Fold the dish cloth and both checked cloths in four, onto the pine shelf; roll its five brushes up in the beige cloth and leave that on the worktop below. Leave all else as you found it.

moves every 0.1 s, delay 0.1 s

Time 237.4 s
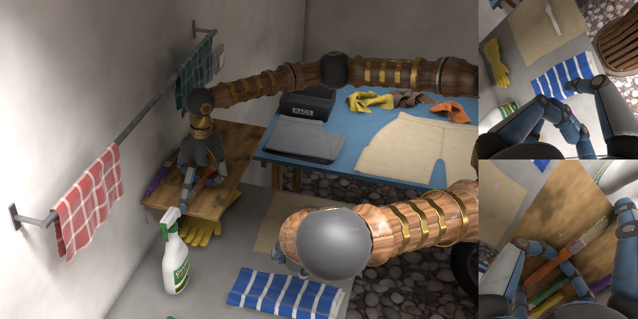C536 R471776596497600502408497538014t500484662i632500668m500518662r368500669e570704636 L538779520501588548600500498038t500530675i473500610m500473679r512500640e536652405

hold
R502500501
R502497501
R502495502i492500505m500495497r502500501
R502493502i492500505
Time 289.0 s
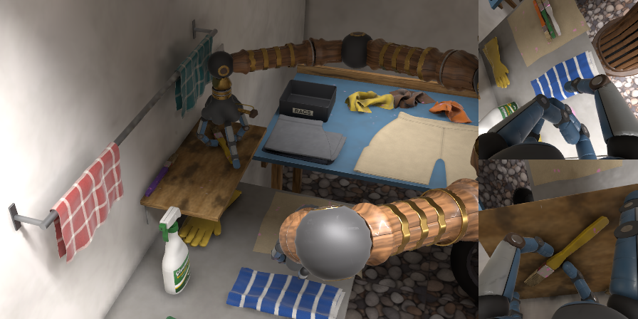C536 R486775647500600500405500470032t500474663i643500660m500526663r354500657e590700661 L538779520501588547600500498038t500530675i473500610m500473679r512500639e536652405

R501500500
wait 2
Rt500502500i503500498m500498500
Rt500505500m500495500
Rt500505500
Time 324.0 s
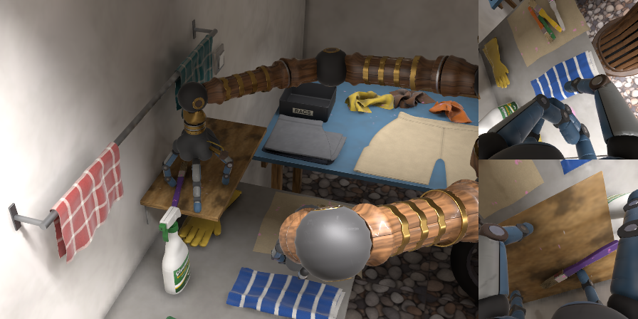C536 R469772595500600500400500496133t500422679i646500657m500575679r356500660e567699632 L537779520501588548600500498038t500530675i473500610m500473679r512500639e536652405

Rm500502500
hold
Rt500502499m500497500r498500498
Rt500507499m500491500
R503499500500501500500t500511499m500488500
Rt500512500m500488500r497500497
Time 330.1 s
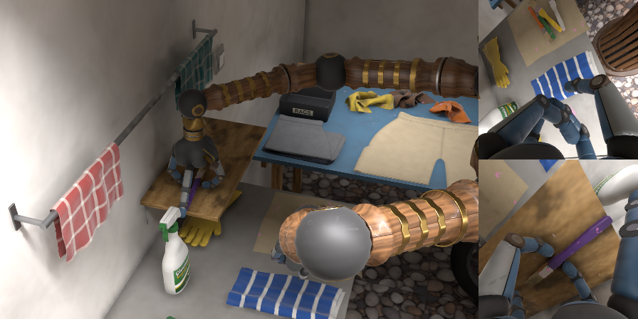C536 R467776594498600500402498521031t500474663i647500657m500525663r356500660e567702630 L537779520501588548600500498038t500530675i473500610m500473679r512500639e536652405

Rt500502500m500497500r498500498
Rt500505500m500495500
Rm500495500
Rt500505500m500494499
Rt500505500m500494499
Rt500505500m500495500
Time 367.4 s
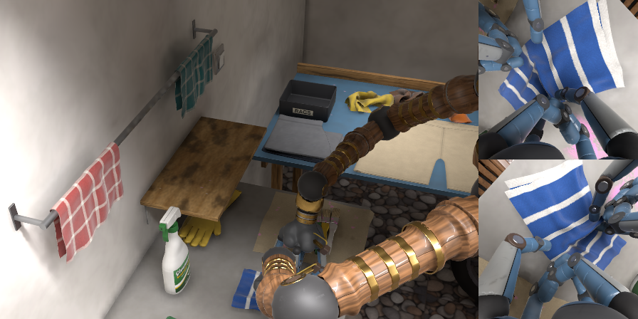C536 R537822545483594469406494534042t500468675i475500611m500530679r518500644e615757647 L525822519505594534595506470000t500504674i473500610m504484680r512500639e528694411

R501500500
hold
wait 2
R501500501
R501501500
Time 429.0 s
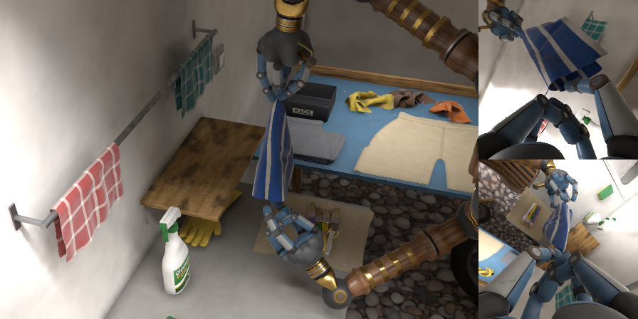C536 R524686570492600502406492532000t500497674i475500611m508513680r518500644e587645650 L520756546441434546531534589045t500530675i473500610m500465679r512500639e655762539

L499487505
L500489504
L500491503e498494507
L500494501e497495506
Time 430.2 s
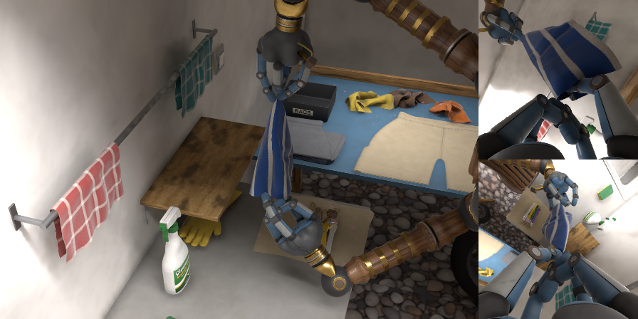C536 R524686570492600502406492532000t500497674i475500611m508513680r518500644e587645650 L519749549441434546531534589045t500530675i473500610m500465679r512500639e655759542

hold
hold
hold
hold
hold
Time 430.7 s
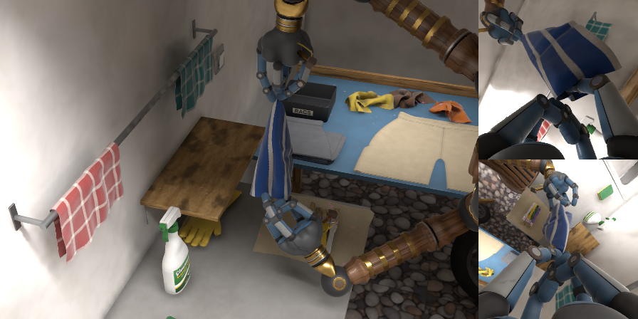C536 R524686570492600502406492532000t500497674i475500611m508513680r518500644e587645650 L519749549441434546531534589045t500530675i473500610m500465679r512500639e655759542

hold
Lt500495504m500506500
hold
Lt500495504m500506500
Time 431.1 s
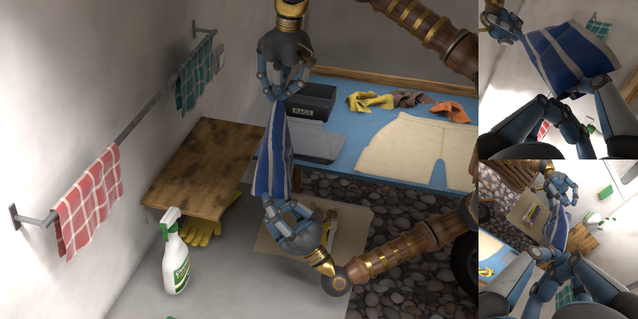C536 R524686570492600502406492532000t500497674i475500611m508513680r518500644e587645650 L519749549441434546531534589045t500530675i473500610m500466679r512500639e655759542

Lt500494502m500506500
Lt500491500m500506500
Lt500488498m500506500
Lt500485495m500506500
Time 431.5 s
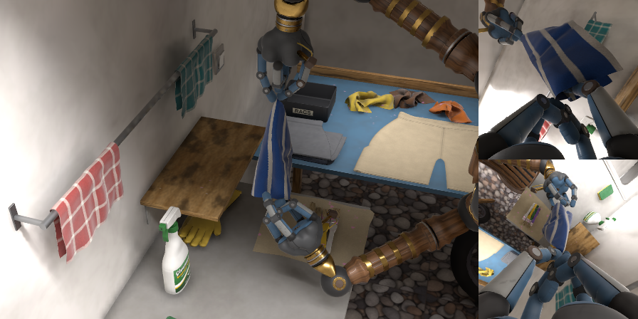C536 R524686570492600502406492532000t500497674i475500611m508513680r518500644e587645650 L519749549441434546531534589029t500522680i473500610m500474679r512500639e655759542

Lt500484494m500506500
Lm500506500
Lt500494497m500506500
Lm500506499
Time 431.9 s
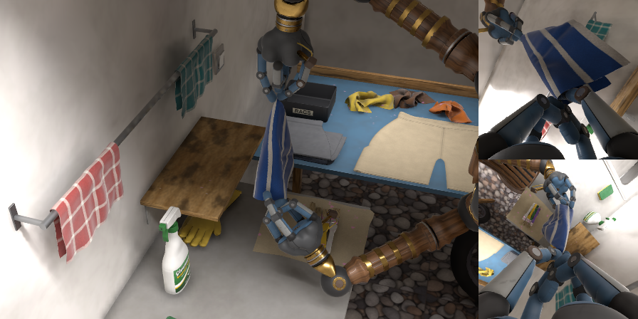C536 R524686570492600502406492532000t500497674i475500611m508513680r518500644e587645650 L519749549441434546531534589006t500505675i473500610m500479679r512500639e655759542

Lm500506499
Lt500499499m500507498
Lm500508498
Lm500509497
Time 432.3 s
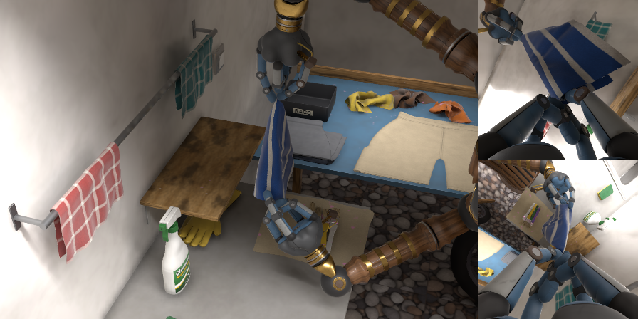C536 R524686570492600502406492532000t500497674i475500611m508513680r518500644e587645650 L519749549441434546531534589000t500503674i473500610m500484680r512500639e655759542

Lm500510496
hold
hold
hold
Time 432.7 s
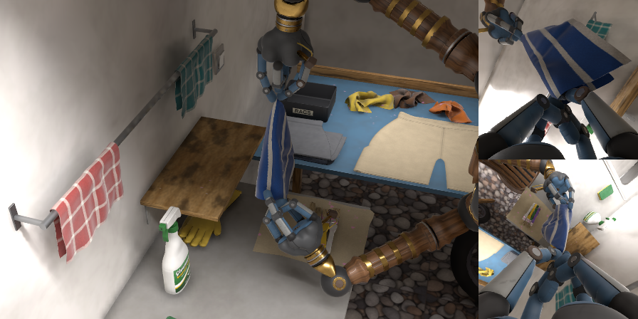C536 R524686570492600502406492532000t500497674i475500611m508513680r518500644e587645650 L519749549441434546531534589000t500505675i473500610m500486680r512500639e655759542

hold
hold
hold
hold
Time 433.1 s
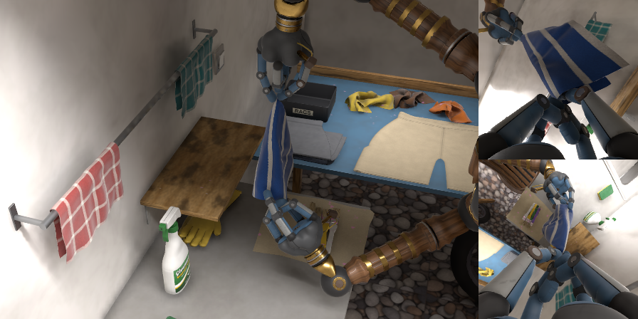C536 R524686570492600502406492532000t500497674i475500611m508513680r518500644e587645650 L519749549441434546531534589000t500505675i473500610m500486680r512500639e655759542

hold
hold
hold
hold
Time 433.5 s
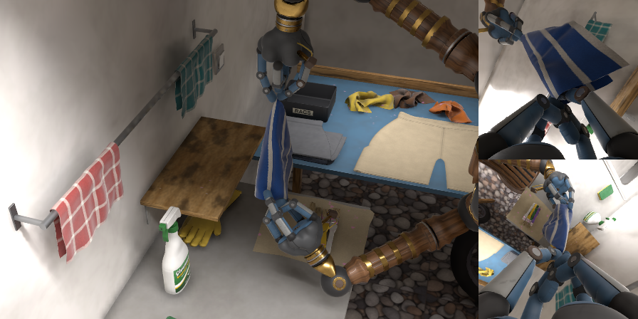C536 R524686570492600502406492532000t500497674i475500611m508513680r518500644e587645650 L519749549441434546531534589000t500505675i473500610m500486680r512500639e655759542

hold
hold
R502499498 L501499497499500501500
R503499499 L500499496497501502500
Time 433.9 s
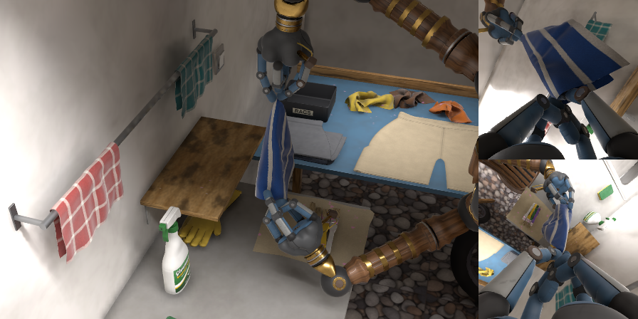C536 R524686570492600502406492532000t500497674i475500611m508513680r518500644e587645650 L519749549441434546530534589000t500505675i473500610m500486680r512500639e655759542

R503499499 L499499494495501502500
R503500499499500500500 L499498494494502502500
R503500499 L500498494494502502500
R504500500499500500500 L500499493494502502500
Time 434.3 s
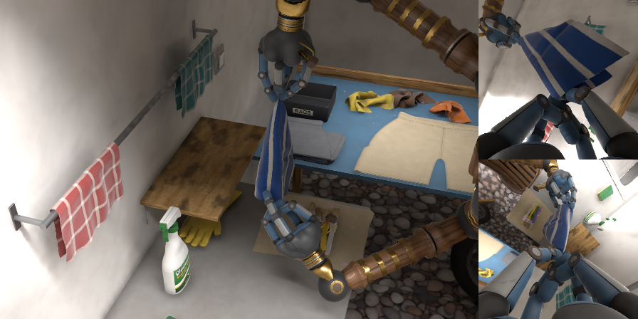C536 R525686570492600501406492532000t500497674i475500611m508513680r518500644e588645651 L519749548444436552531542585000t500505675i473500610m500486680r512500639e654762539

R504500500 L499499493493502502500
R504501500499500499500 L499498492493502503500
R504501499498500499500 L499498492493502503500
R503501500 L498498492492502503500
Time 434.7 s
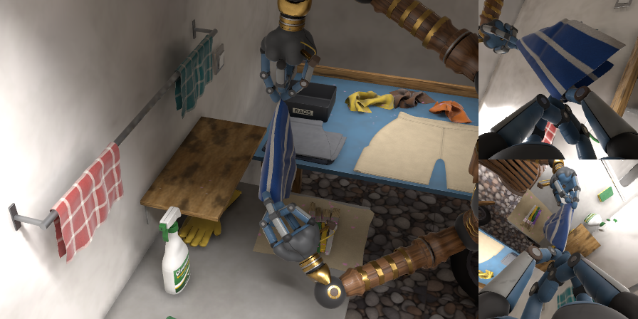C536 R527687571492600499406493532000t500497674i475500611m508513680r518500644e589646653 L518748546448440561532552579000t500505675i473500610m500486680r512500639e652767534

R504501501499500500500 L499498492491503503500
R504502500499500500500 L499498491491503503500
R504502500499500500500 L499498491491503503500
R504502500498500500500 L499498491490503503500
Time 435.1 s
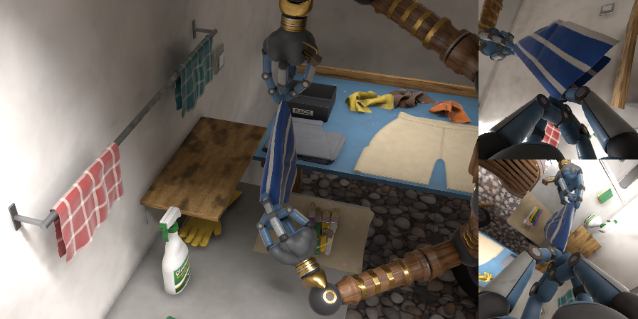C536 R528688572492600497406494532000t500497674i475500611m508513680r518500644e590648655 L517748543454446571532564570000t500505675i473500610m500486680r512500639e649774527

R504503500 L499498491490503503500
R503504500498500499500 L499498490490503504500e487513481
R503504500 L499498490490503504500e485513480
R503504501498500500500 L499498490489503504500
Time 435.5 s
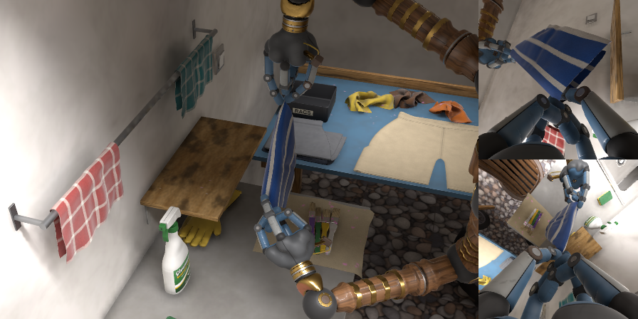C536 R529690573493600494406495533000t500497674i475500611m508513680r518500644e591650657 L517747540460456580531576557000t500505675i473500610m500486680r512500639e645780518

R504505501498500500500 L498498490489503504500
R504505501498500500500 L499497490489503504500
R503506501 L499497490489503504500
R503506501498500499500 L499497490489503504500
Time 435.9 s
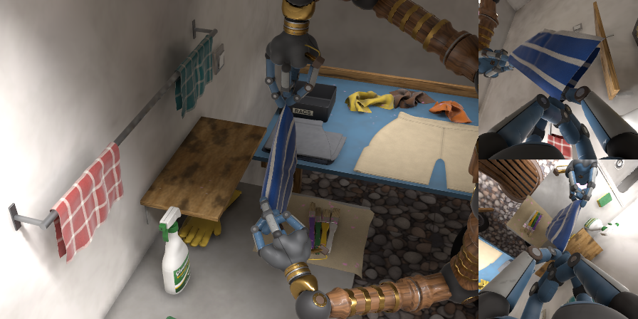C536 R530692574493599491406496533000t500497674i475500611m508513680r518500644e593654659 L516747537466468589529586542000t500505675i473500610m500486680r512500639e639786507

R503507501e503507505 L499498490488503504500
R502507501498500500500e504505505 L500498490488504504500
R502507500498500500500e502510505 L500497490488504504500
R503508501498500500500e501511504 L499497490489503504500
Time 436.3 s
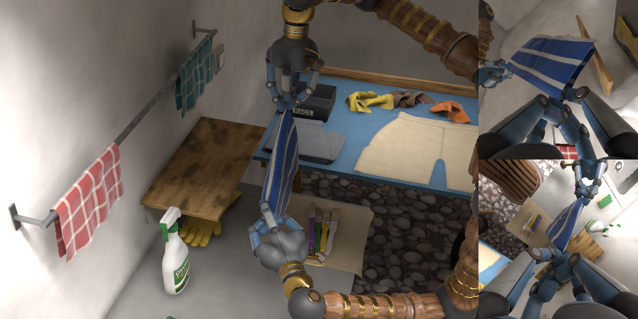C536 R531696574494599488406498533000t500497674i475500611m508513680r518500644e594656662 L515747533473483595525594524000t500505675i473500610m500486680r512500639e631792493

R503509501498500500500 L499498491489503504500
R502508501498500500500 L500497491488503504500
R502508502498500500500 L500497491488504504500
R502509502498500499500 L500497491489503503500
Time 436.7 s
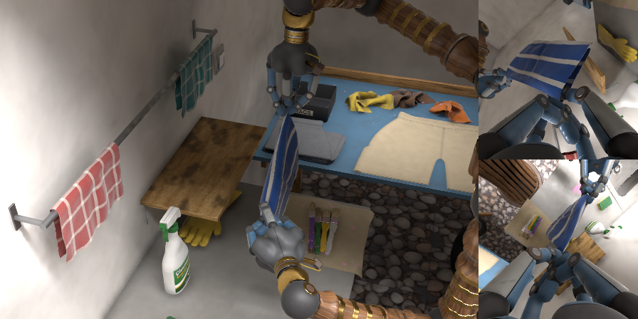C536 R531700575494599485406499533000t500497674i475500611m508513680r518500644e595661664 L515746529478500598520598505000t500505675i473500610m500486680r512500639e623795477

R502510501498499500500 L501497491492500499500
R502511501498498501500 L502498492494497495500
R502512502497497501500 L502498492496495492500
R502513502497497501500 L503497493497495490500
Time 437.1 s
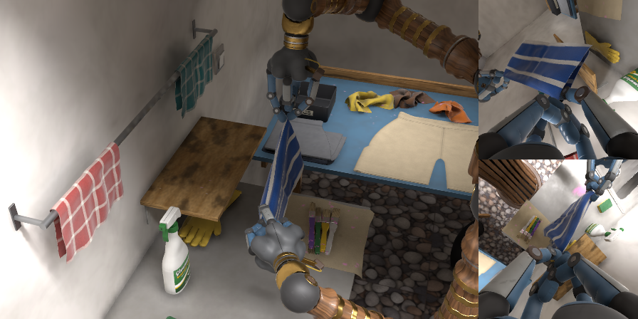C536 R531704576494598483405500531000t500497674i475500611m508513680r518500644e597666666 L515746526478511597522597494000t500505675i473500610m500486680r512500639e617795466

R501515502497497501500 L504498493496495490500
R500517502497497500500e504516505 L504498492496495491500
R500518501497497500500 L503498491497495491500
R500518501497497501500 L504498491497495491500
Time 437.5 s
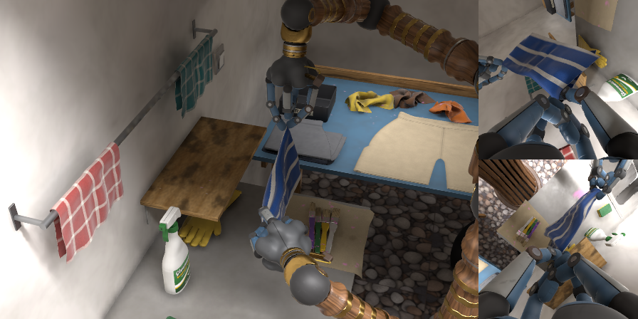C536 R531712577494597477403501526000t500497674i475500611m508513680r518500644e599673669 L516746522472521594538592490000t500505675i473500610m500486680r512500639e617795465

R500518502498498501500 L505498492497495492500
R500518502498498501500 L505498493497496492500
R500518501498497501500 L505498494497496492500
R500519501498498501500 L504499493497496493500
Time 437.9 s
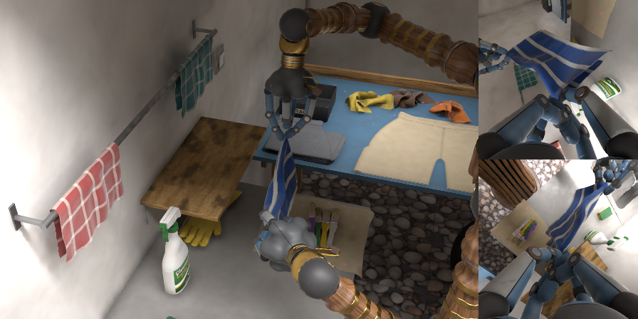C536 R531721578494596473403500522000t500497674i475500611m508513680r518500644e601681671 L517746519469530590551585489000t500505675i473500610m500486680r512500639e615795462

R500518501498498501500e505514503 L504499493497496493500
R500517501498498501500 L504498494497496493500e494498486
R500516501498498500500 L504498495497497494500
R500515500498498500500 L504499494498497494500
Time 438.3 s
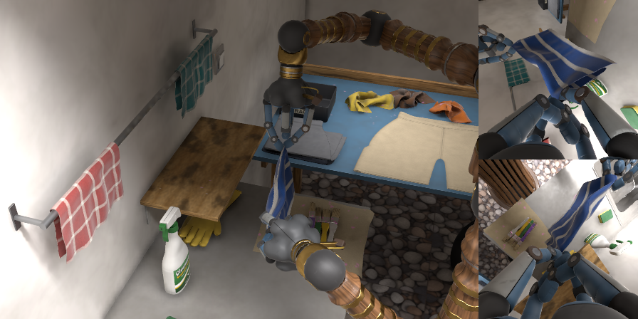C536 R530729578494595470402500519000t500497674i475500611m508513680r518500644e603688672 L518745516467538587561579489000t500505675i473500610m500486680r512500639e614794459

R499513500 L504499495498497495500
R500513500499499501500 L504499495498497495500
R500512501498499501500 L504498496499498495500
R500510501499499501500 L504499496499498496500
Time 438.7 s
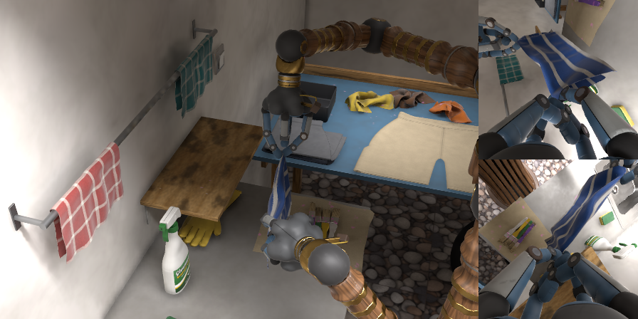C536 R529736579495594467401500517000t500497674i475500611m508513680r518500644e604694673 L519745514466543584567573490000t500505675i473500610m500486680r512500639e611794454

R501505500 L502500497499499498500
L501499499
R501499499500500500500 L501499499
hold
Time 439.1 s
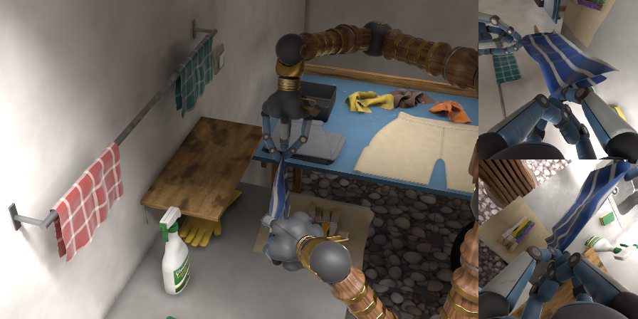C536 R529738579494594467401500516000t500497674i475500611m508513680r518500644e605697673 L520745514466545583570571490000t500505675i473500610m500486680r512500639e610794452

hold
hold
hold
R501499499 L502500501
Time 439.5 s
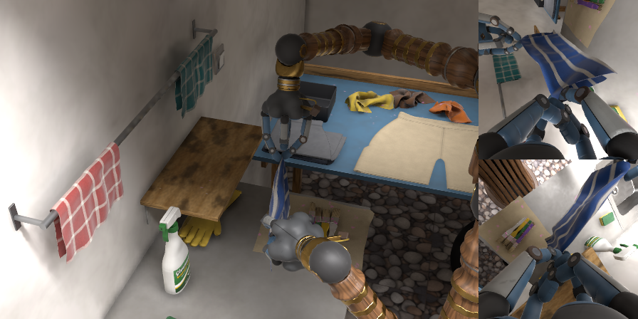C536 R529738579494594467401500516000t500497674i475500611m508513680r518500644e605697673 L520745514466545583570571490000t500505675i473500610m500486680r512500639e610794452

hold
R501499499 L501499500
hold
hold
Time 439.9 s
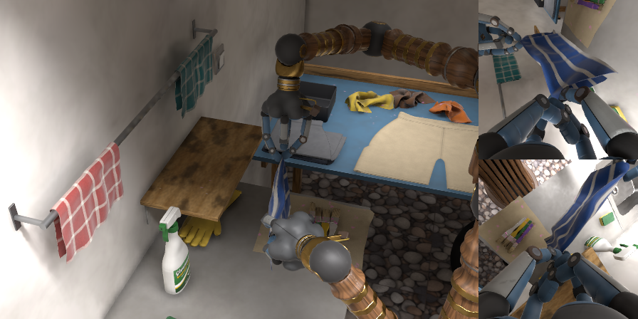C536 R529738579494594467401500516000t500497674i475500611m508513680r518500644e605697673 L520745514466545583570571490000t500505675i473500610m500486680r512500639e610794452

hold
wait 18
R501500499 L501500499
Re499497500 Le502498503
Re500495500 Le505495508
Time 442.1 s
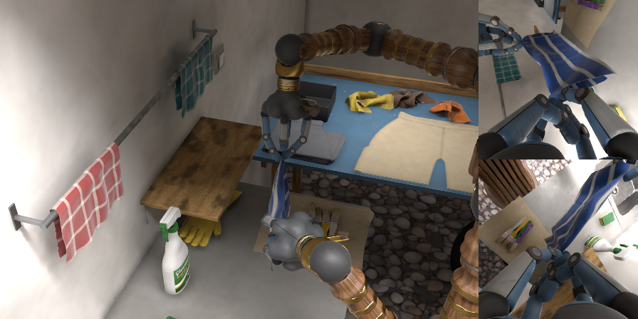C536 R529738579494594467401500516000t500497674i475500611m508513680r518500644e605697673 L520745514466545583570571490000t500505675i473500610m500486680r512500639e610794452

Re500496500 Le507493512
Re500497499 Le508492516
Re501496499 L502500500e509490519
Re501495499 Le510487521
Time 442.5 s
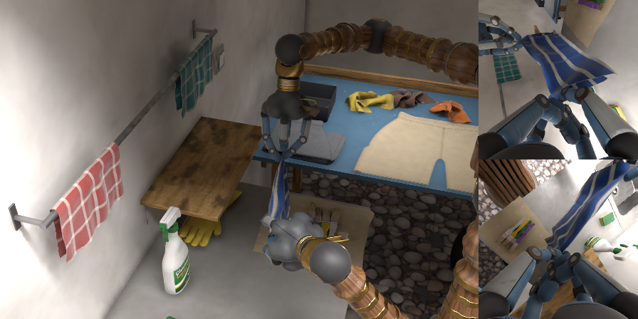C536 R529738579495594467401500516000t500497674i475500611m508513680r518500644e606695673 L520745514466544583569571490000t500505675i473500610m500486680r512500639e613791458

Re501494499 L501500499e511484523
Re502493499 Le511482525
R501500499e502492499 Le511480525
Re502492499 Le511479524
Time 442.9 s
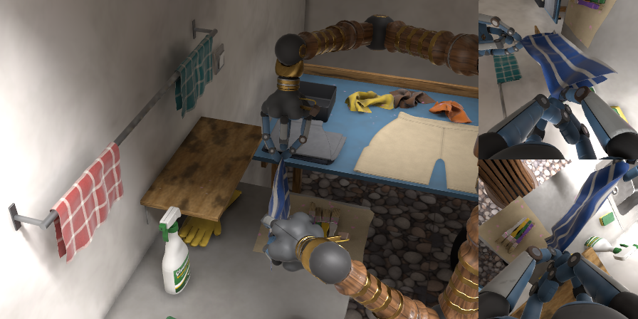C536 R529738579495594467401500516000t500497674i475500611m508513680r518500644e607692673 L520745514466544583569571490000t500505675i473500610m500486680r512500639e619784470

Re502492498 Le510478522
Re502492498 Le509478519
Re502492498 Le509478516
Re502491498 Le508477515
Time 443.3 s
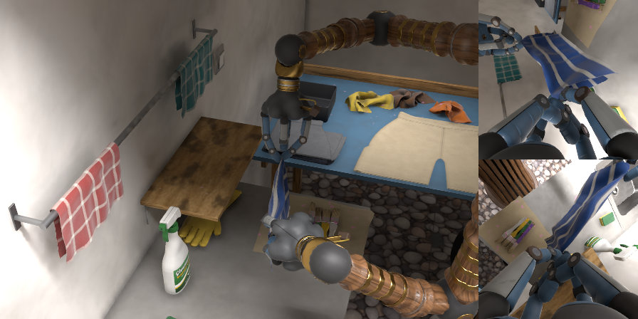C536 R529738579495594467401500516000t500497674i475500611m508513680r518500644e608688672 L520745514466544583569571490000t500505675i473500610m500486680r512500639e624774482

Re502491498 Le507477514
Re502491498 Le507478512
R502499499e502491498 Le506478510
Re502491498 Le506478509
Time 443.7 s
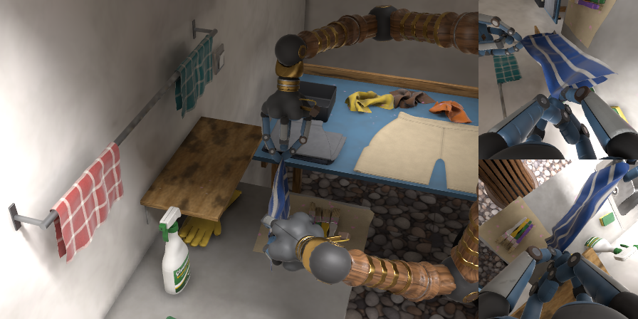C536 R529738579495594467401500516000t500497674i475500611m508513680r518500644e609684672 L520746514466544583569571490000t500505675i473500610m500486680r512500639e629764489

Re501492497 Le505480507
R501499499e501493498 Le503484504
Re500494498 L501499499e502487503
Re500495498 Le501490501
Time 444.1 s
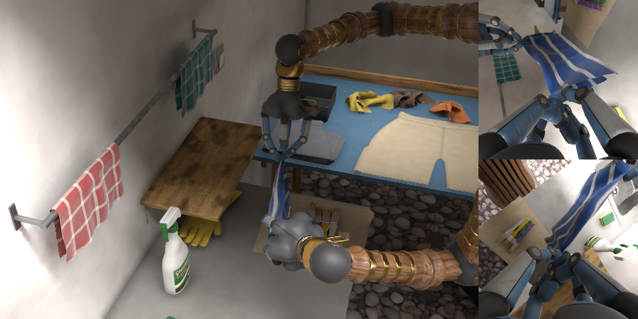C536 R529738579495594467401500516000t500497674i475500611m508513680r518500644e611680671 L520746514466545583569571490000t500505675i473500610m500486680r512500639e632755494

R501498498
Re499498498 L501498499e500496499
L501498499
hold
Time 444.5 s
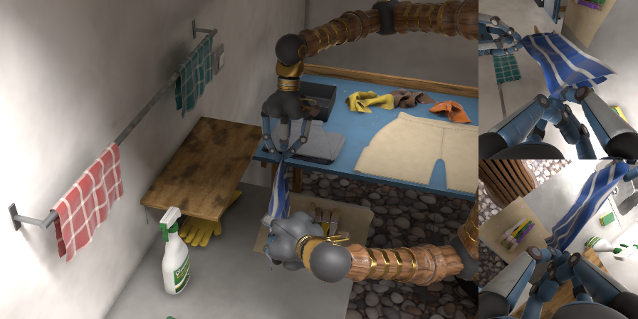C536 R529738579494594467401500516000t500497674i475500611m508513680r518500644e611679671 L520745514466545583569571490000t500505675i473500610m500486680r512500639e632752495

hold
hold
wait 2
Le497499503
Le494497510
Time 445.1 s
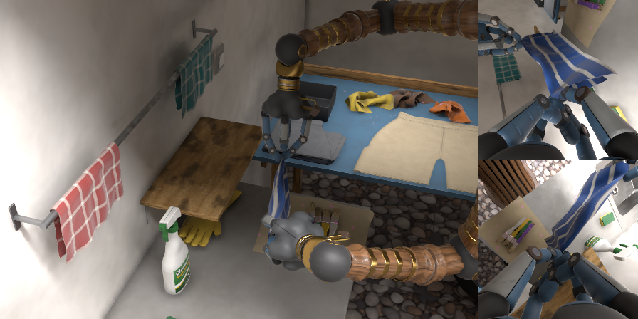C536 R529738579494594467401500516000t500497674i475500611m508513680r518500644e611678671 L520745514466545583570571490000t500505675i473500610m500486680r512500639e633751495

Le492496515
L501500499e492496516
Le491495516
Le490494517
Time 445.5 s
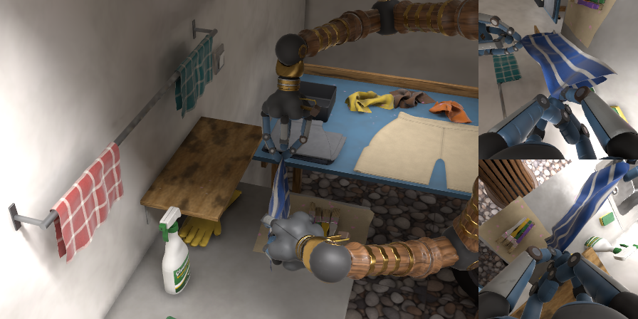C536 R529738579494594467401500516000t500497674i475500611m508513680r518500644e611678671 L520745514466545583569571490000t500505675i473500610m500486680r512500639e630749502

Le490493518
Le489492518
Le490493515
hold
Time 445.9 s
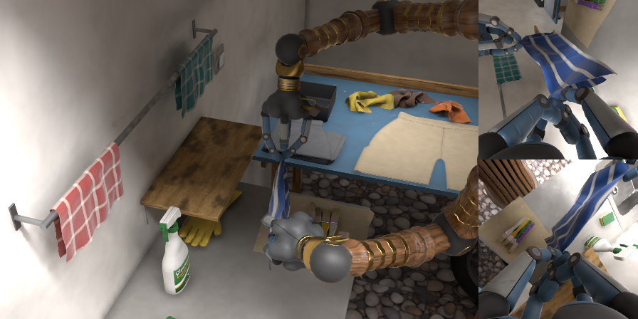C536 R529738579494594467401500516000t500497674i475500611m508513680r518500644e611678671 L520745514466545583569571490000t500505675i473500610m500487680r512500639e626746510

hold
hold
L501499498
hold
hold
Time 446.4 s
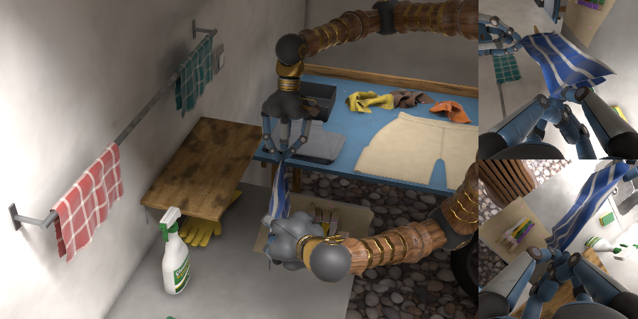C536 R529738579494594467401500516000t500497674i475500611m508513680r518500644e611678671 L520745514466545583570571490000t500505675i473500610m500487680r512500639e625745512

hold
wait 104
Le504505489
Le508508481
Le508509479
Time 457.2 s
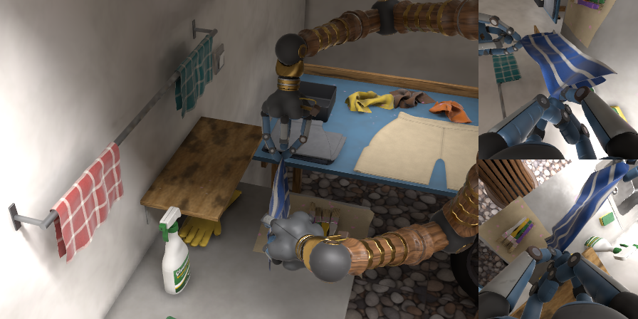C536 R529738579494594467401500516000t500497674i475500611m508513680r518500644e611678671 L520745514466545583570571490000t500505675i473500610m500487680r512500639e626746511

Le508508479
Le507508479
Le506507480
Le506506480
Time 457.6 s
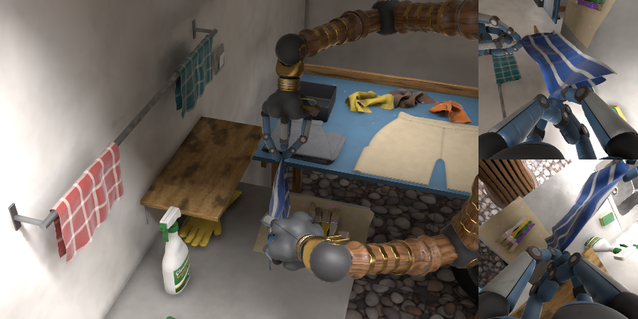C536 R529738579494594467401500516000t500497674i475500611m508513680r518500644e611678671 L520745514466545583570571490000t500505675i473500610m500487680r512500639e630749502

Le505506481
Le505505482
Le504505482
Le503504483
